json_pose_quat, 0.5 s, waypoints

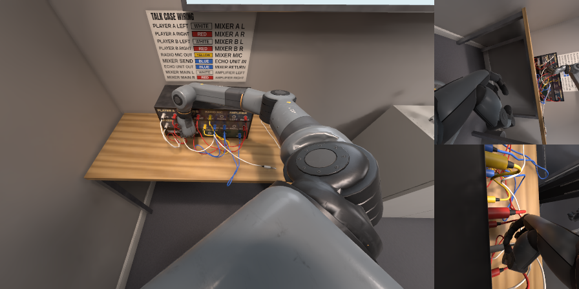R 622 -195 899, 59 24 -77, -79 -4 -61, 0, tips 15 37 108, 24 51 109, 6 45 63, -14 43 56. L 84 145 738, 21 -96 20, -87 -9 49, 12, tips 17 -26 108, 26 -66 109, 6 -44 75, -13 -40 67. Base. Head -35 52. Camera 110 -42 1445, 50 -36 -79, -58 -82 0
{"right": {"position": [0.622, -0.195, 0.899], "rotation": [0.303, -0.705, 0.624, -0.150], "gripper": 0.000, "thumb": [0.015, 0.037, 0.108], "index": [0.024, 0.051, 0.109], "middle": [0.006, 0.045, 0.063], "ring": [-0.014, 0.043, 0.056]}, "left": {"position": [0.084, 0.145, 0.738], "rotation": [0.623, 0.580, -0.256, 0.458], "gripper": 0.012, "thumb": [0.017, -0.026, 0.108], "index": [0.026, -0.066, 0.109], "middle": [0.006, -0.044, 0.075], "ring": [-0.013, -0.040, 0.067]}, "base": [0.000, 0.000, 0.000], "head": [-0.616, 0.909]}

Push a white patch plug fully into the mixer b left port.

{"right": {"position": [0.635, -0.206, 0.899], "rotation": [0.303, -0.704, 0.624, -0.150], "thumb": [0.019, 0.049, 0.102], "index": [0.023, 0.040, 0.102], "middle": [0.006, 0.045, 0.064]}, "left": {"position": [0.084, 0.144, 0.738], "thumb": [0.017, -0.026, 0.107], "index": [0.026, -0.067, 0.109]}}
